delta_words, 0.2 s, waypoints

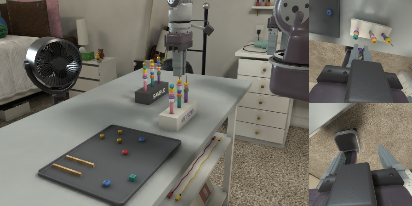R 460 209 1104, 0 100 0, 72 0 69, 94. L 75 236 909, 0 100 -1, 47 1 88, 14. Base. Camera 1206, -1 35 94, 100 1 0

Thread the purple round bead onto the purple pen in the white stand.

R right 0 tipaway 0 L right 25 away 85 tipaway 1 close 2 B500499499
